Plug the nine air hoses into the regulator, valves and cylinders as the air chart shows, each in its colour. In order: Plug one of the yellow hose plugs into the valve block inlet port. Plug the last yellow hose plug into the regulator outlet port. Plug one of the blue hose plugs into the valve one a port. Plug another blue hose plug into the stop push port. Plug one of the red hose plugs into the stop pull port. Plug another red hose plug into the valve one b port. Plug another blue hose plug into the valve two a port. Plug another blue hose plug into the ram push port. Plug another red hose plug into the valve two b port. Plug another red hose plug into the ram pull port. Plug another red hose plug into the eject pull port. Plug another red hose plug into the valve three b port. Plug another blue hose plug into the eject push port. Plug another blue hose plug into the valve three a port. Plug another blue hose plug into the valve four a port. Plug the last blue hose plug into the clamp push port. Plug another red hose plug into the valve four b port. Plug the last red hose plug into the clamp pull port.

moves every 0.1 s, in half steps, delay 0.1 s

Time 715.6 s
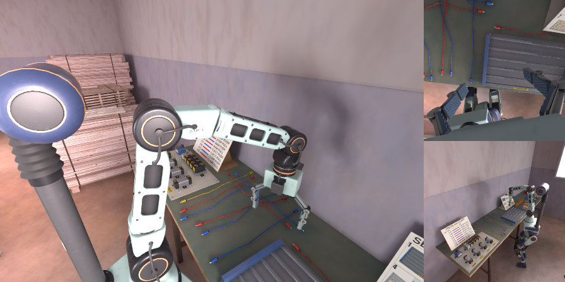C526 R553630369499600500580500440138e473536342

hold
B500501499
B501504497
B502508494
B504512491
B505516488
B506520486
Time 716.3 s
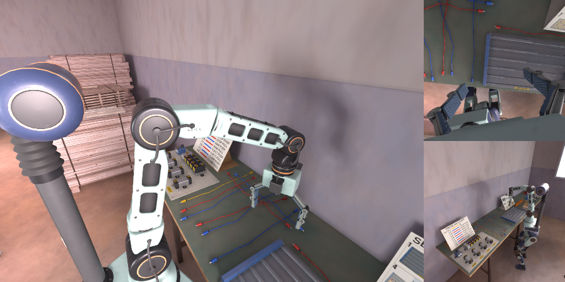C526 R551630370499600500578500438138e470536346

B506524483
B507527480
B509529478
B510531477
B510533475
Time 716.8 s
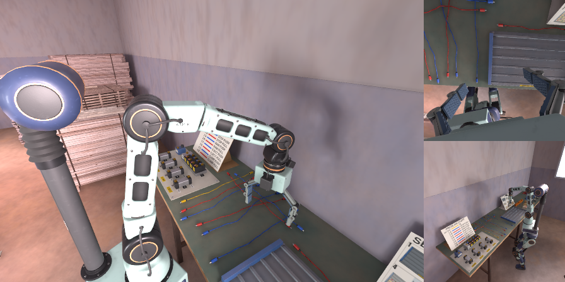C526 R545630375499600500574501432138e463536357

B510535474
B511537472
B511538472
B511538471
B512538471
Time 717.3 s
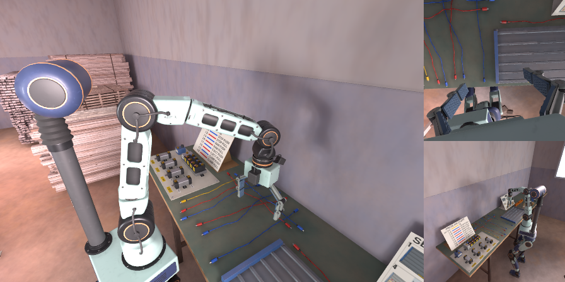C526 R538630382499600500567501425138e453536372

B512538472
B511537473
B510536474
B510534475
B510532476
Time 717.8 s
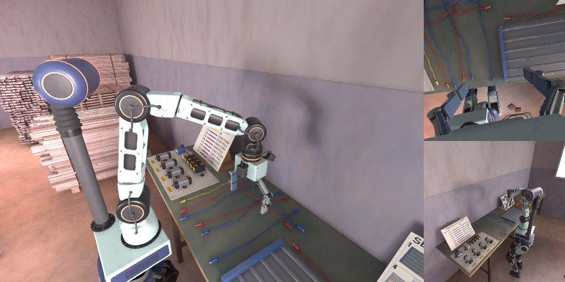C526 R531630390499600500558500419138e446536389

B509529478
B507526480
B506523483
B506520485
B505517488
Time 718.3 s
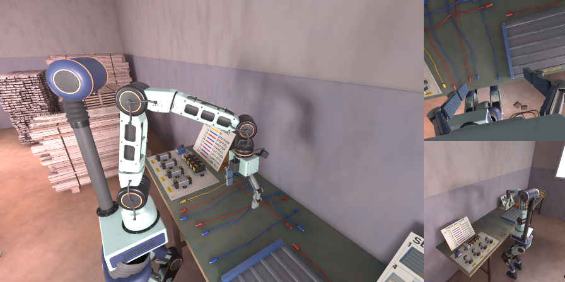C526 R526630396499600500552500415138e442536401

B504513490
B502508493
B501504497
hold
hold
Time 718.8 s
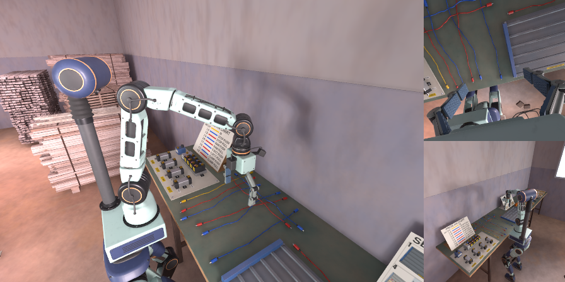C526 R525630398499600500550500413138e441536405

hold
R489508517495500508460
R478518538488500519460
R468532560485500526460
R460546570484500528460
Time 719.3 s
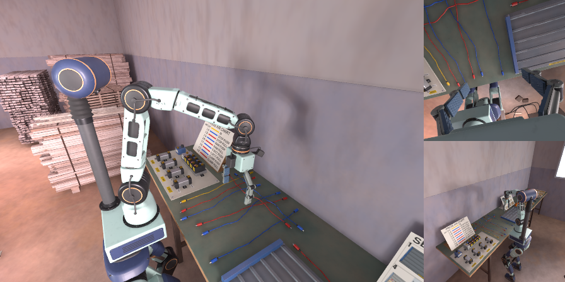C526 R521634406488599493550500413120e446537407

R455552573484500528460
R453554577485500526460
R452554579487498525460
R451552576488498523460
R450550577490498520465
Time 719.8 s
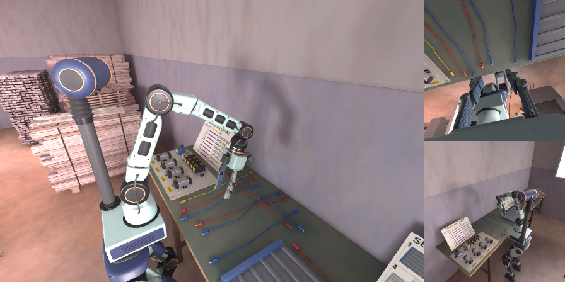C526 R508648426465591479551499414048e459542417

R450550577491496518500
R449548576492496516500
R450548577492496516500
R450548575492496516500
R449548576493494515500
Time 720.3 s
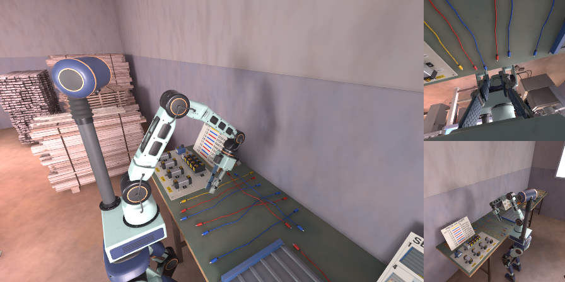C526 R494661447453582469554499416028e469551430

R449546576493494515500
R446548577493494515500
R447548575491492513500
R448546574491492513500
R452544571491492513500
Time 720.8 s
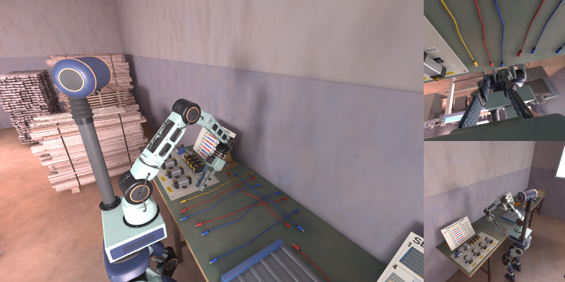C526 R480674467445572458560499420028e475564447

R456544565491494513500
R467534548494498510500
R479522529496500507500
R490512515498500503500
hold
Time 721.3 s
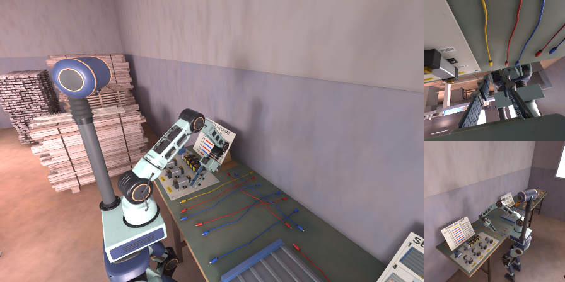C526 R472682478441564452563499422028e478577459

R499500502
hold
R500500500
hold
hold
R495506497500502500500
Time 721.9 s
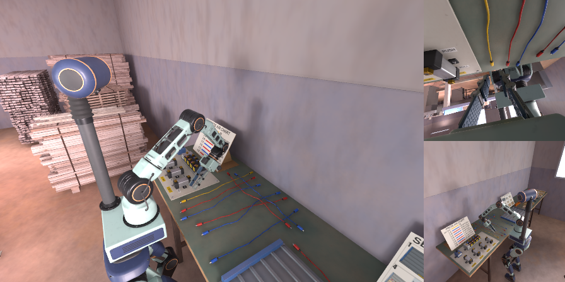C526 R472682478441565452563500422028e478577458

R491512492500504500500
R485520486499506502500
R480528483500510500500
R475536479500510500500
R472540477500510500500
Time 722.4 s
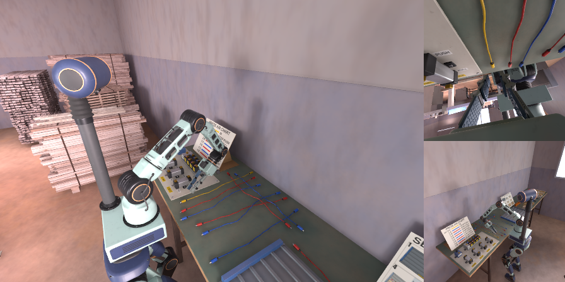C526 R468688475437564456558500418028e479577457

R467544477500508500500
R466544476500506500500
R470538481
R478530486
R490518494
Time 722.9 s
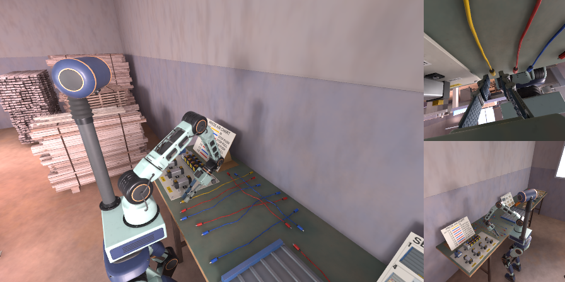C526 R460698469435564458554500416028e481579458

R497510498
R500508500
R500506500
R500506500
R500506500500500500490
R500506500500500500490
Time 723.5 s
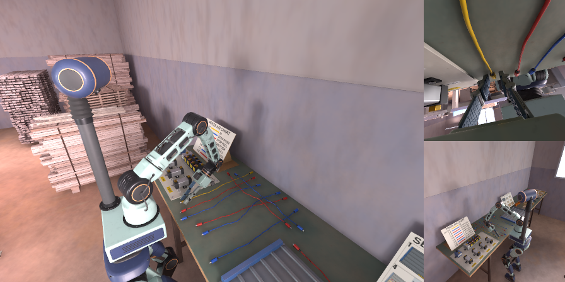C526 R459700469435564458554500416028e481581459

R500506500501500498490
R500506500501500498478
hold
R500504500
hold
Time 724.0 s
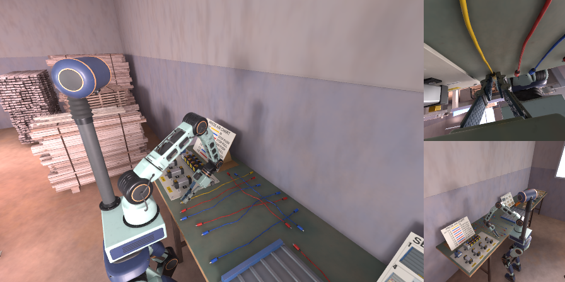C526 R459700469435564458554500416013e481581459

hold
hold
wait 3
R500480500502500497500
R502452501504500493500
R505426503509496487500
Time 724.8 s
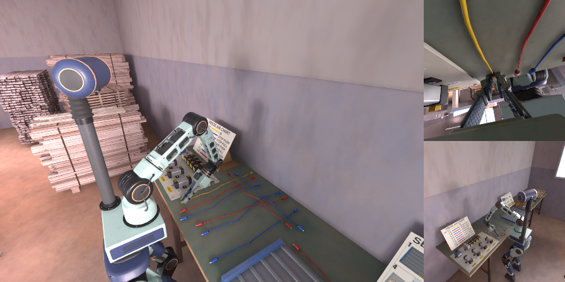C526 R459697469436565459554500416013e479575456

R513414506512492481500
R522406510515484481500
R534404514515478481500
R544408521514472483500
R551414523512470484500
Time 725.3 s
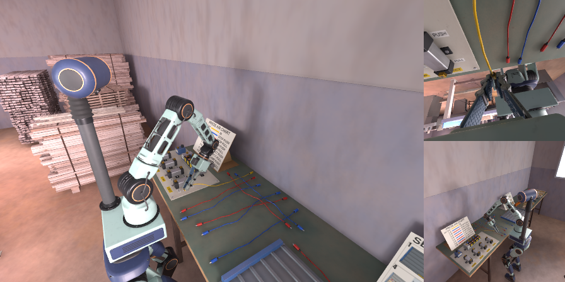C526 R465673471454580462564500424013e463554444

R560418524514474485500
R565418525514482485500
R568416524517488485500
R568416524517494485500
R570418521517500485500
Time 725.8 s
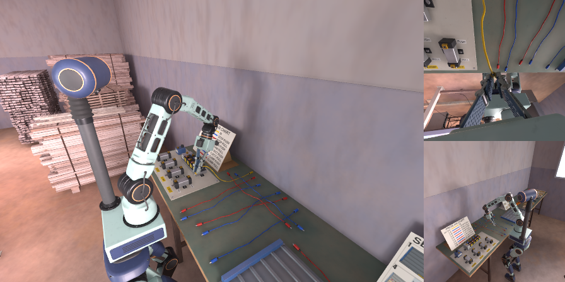C526 R482650478473591468577500437013e455546436

R571420522520504484500
R571418522520508484500
R570416521518510483500
R564414522519510481500
R557410522520510480500
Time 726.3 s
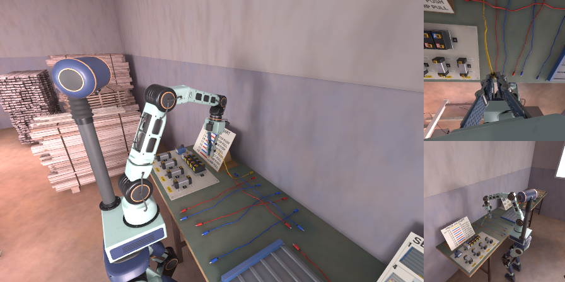C526 R501628484486598486573500432013e452543429

R551406523520510480500
R547404523519510481500
R541400521517508480500
R535398523518508479500
R527396524518508479500
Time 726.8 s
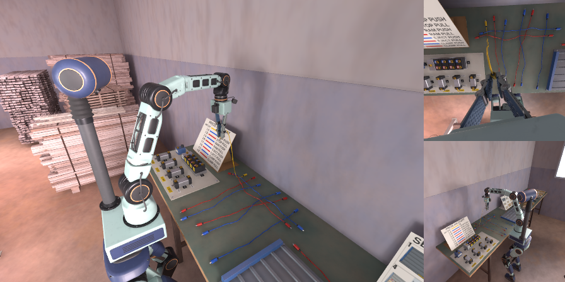C526 R514602490504600504568500426013e449541425

R523394524518508479500
R518394524517506480500
R514396523517506480500
R512396526516506479500
R509398530516506479500
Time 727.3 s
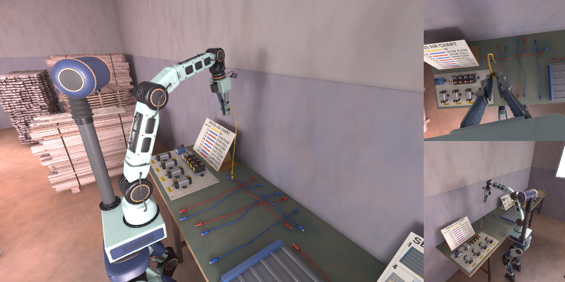C526 R519573497523595519562500422013e447540425

R509412530515506481500
R509430530512506484500
R506454528509504489500
R503476525504502493500
R503490518
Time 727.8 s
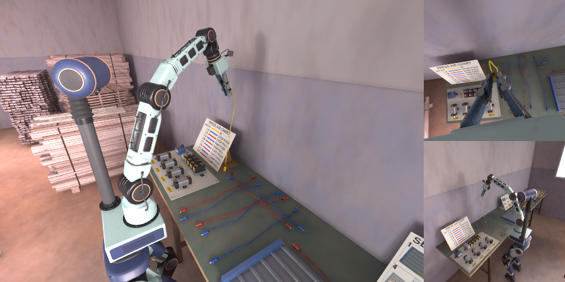C526 R521554504537589527559500419013e449542431

hold
hold
hold
hold
R499502502
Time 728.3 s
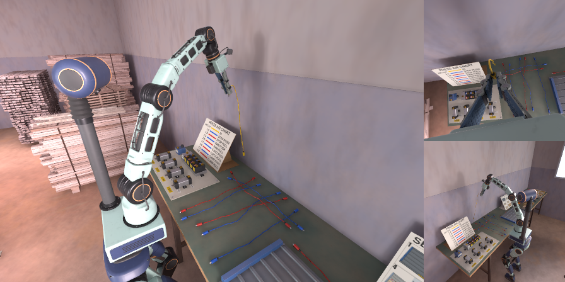C526 R521553506538588527558500419013e449543432

hold
R500500500
hold
hold
hold
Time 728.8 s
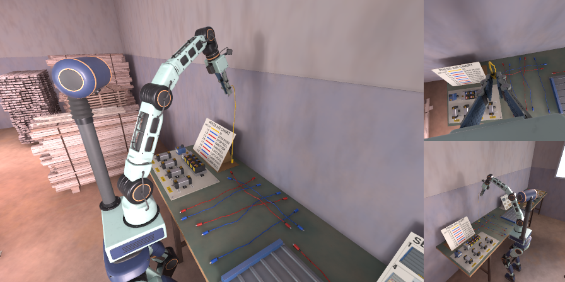C526 R521553506538588527558500419013e449543432

hold
hold
hold
hold
hold
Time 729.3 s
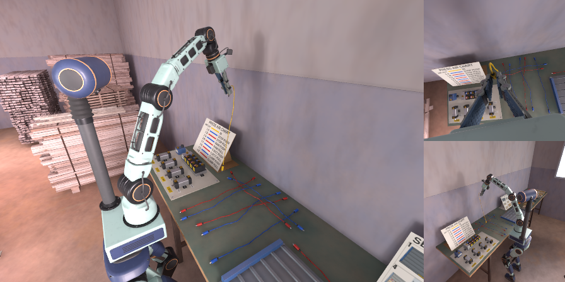C526 R521553506538588527558500419013e449543432

hold
hold
hold
hold
hold
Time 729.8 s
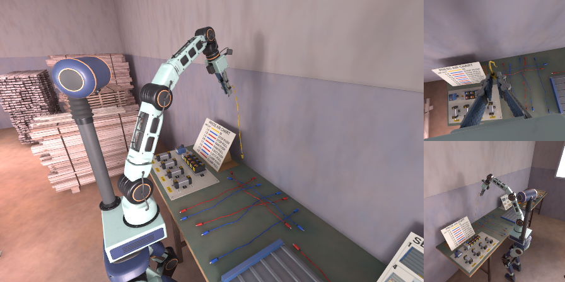C526 R521553506538588527558500419013e449543432

hold
hold
hold
hold
hold
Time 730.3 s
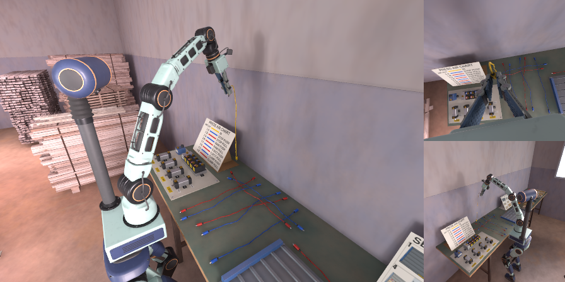C526 R521553506538588527558500419013e449543432

hold
hold
hold
hold
hold
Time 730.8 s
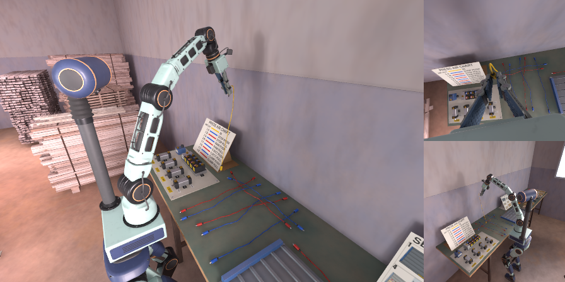C526 R521553506538588527558500419013e449543432

hold
hold
hold
hold
hold
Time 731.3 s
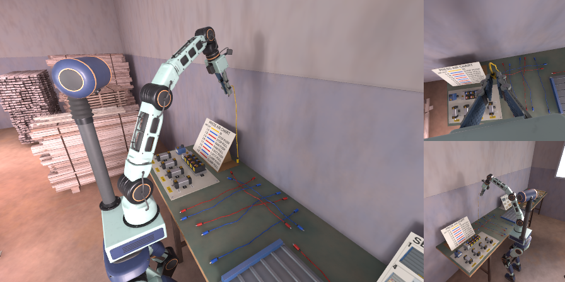C526 R521553506538588527558500419013e449543432

hold
hold
hold
hold
hold
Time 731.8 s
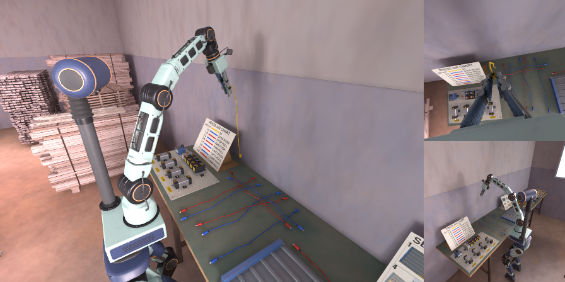C526 R521553506538588527558500419013e449543432

hold
hold
hold
hold
hold
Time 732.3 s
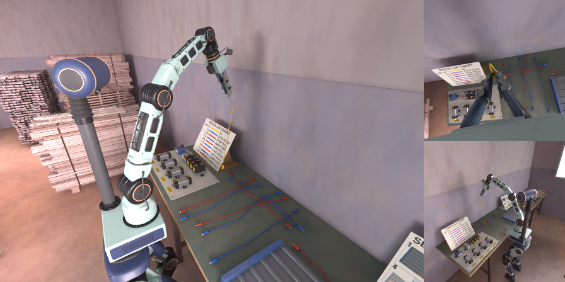C526 R521553506538588527558500419013e449543432

hold
hold
hold
hold
hold
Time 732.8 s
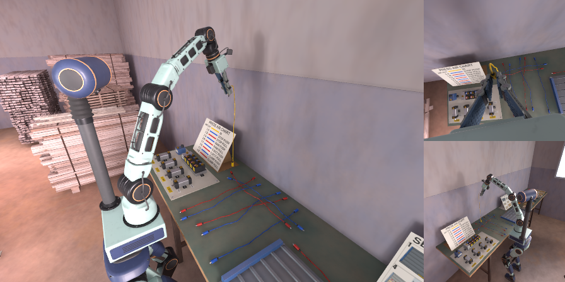C526 R521553506538588527558500419013e449543432

hold
hold
hold
hold
hold
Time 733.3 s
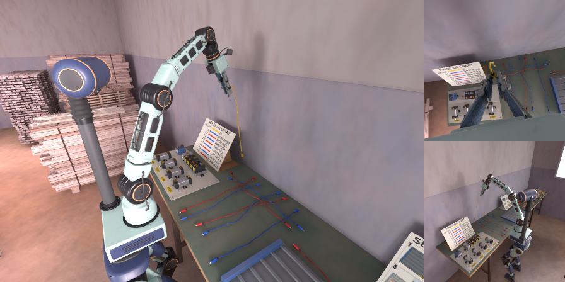C526 R521553506538588527558500419013e449543432

hold
hold
hold
hold
hold
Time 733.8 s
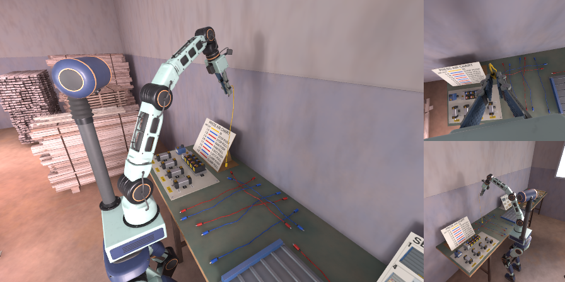C526 R521553506538588527558500419013e449543432

hold
hold
hold
hold
hold
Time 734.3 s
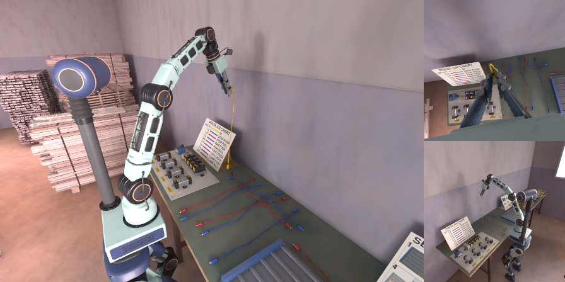C526 R521553506538588527558500419013e449543432

hold
hold
hold
hold
hold
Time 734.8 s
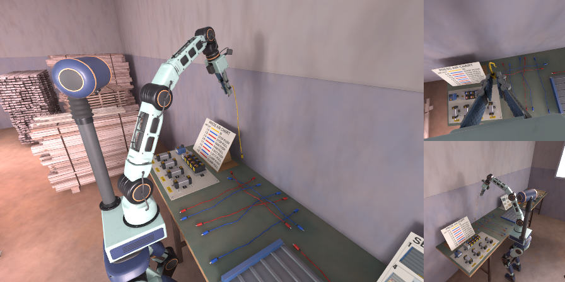C526 R521553506538588527558500419013e449543432

hold
hold
hold
hold
hold
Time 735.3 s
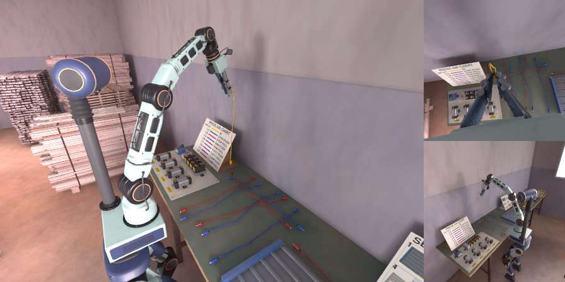C526 R521553506538588527558500419013e449543432

hold
hold
hold
hold
hold
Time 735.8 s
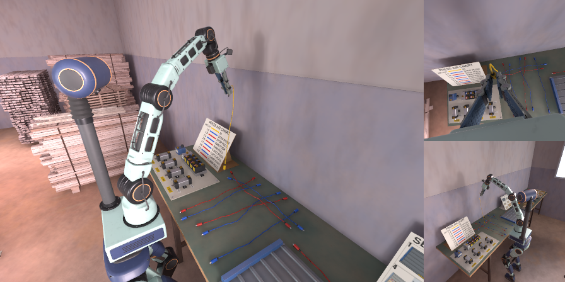C526 R521553506538588527558500419013e449543432

hold
hold
hold
hold
hold
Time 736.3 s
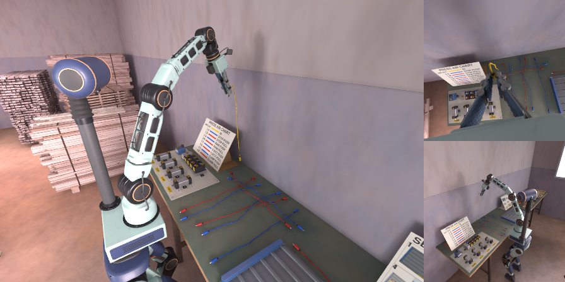C526 R521553506538588527558500419013e449543432

hold
R504514500506490494500
R506536502509480489500
R507562497507478493500
R511586498502482497500
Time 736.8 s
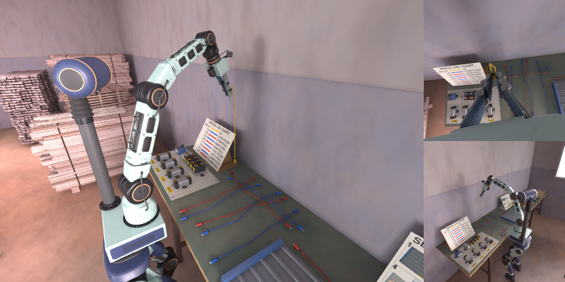C526 R522559506539585534566500425013e442538422

R516604501499486502500
R514608497495488504500
R514610497494492506500
R514608497494494506500
R513608499494494506500
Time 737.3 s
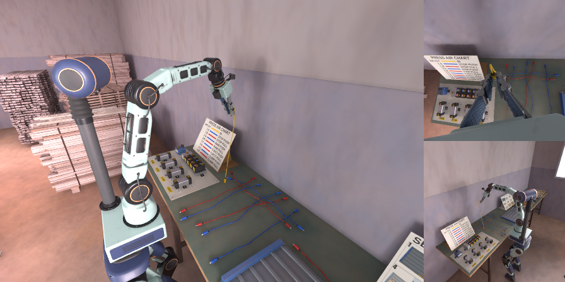C526 R526587506533587536574500433013e442538419

R514610497493494507500
R513612494490496508500
R508606498489498510500
R486584510490498508500
R462560523490498508500
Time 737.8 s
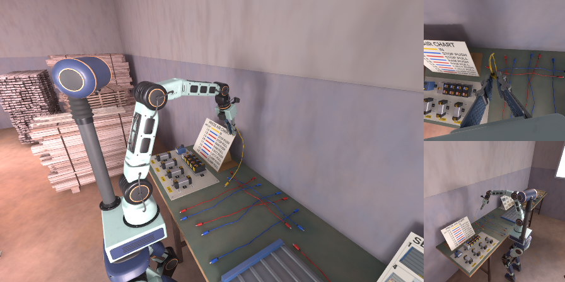C526 R529616505524592530576501435013e449540424

R436542540492494505500
R419534555497488501500
R413530561501484498500
R412526563503482499500
R414528564503482499500
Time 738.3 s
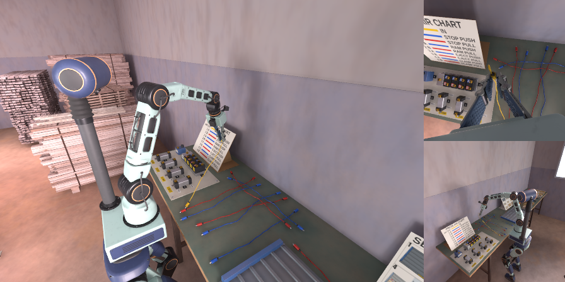C526 R509627518520594529582500443013e446541429

R414528564503482499500
R414528564506482499500
R413528565506480499500
R413528565506480499500
R416528565506482499500
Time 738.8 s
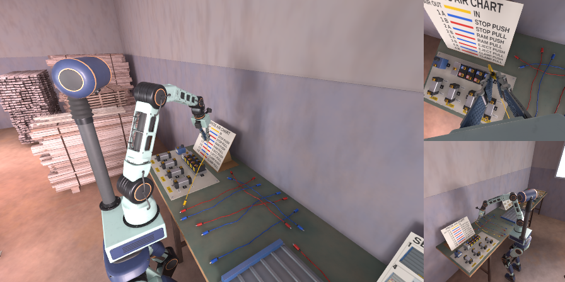C526 R486635536516592535591500458013e444542435

R416530565506482499500
R417532566506480499500
R419534567508480498500
R421536568508480498500
R425542568510482499500
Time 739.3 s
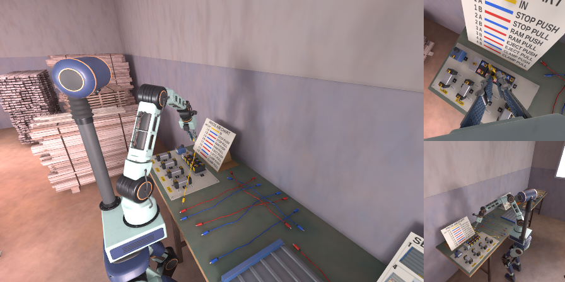C526 R463644554511590542597500475013e442547446

R431548570513482499500
R442558572515480498500
R455566571518480497500
R477574566520482499500
R497574557522484500500
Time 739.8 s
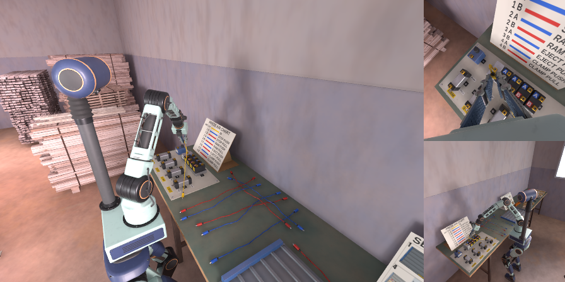C526 R447659573504584554600500493013e443557461

R513562539519490500500
R520542520514494500500
R516522508
R509510504504500500500
hold
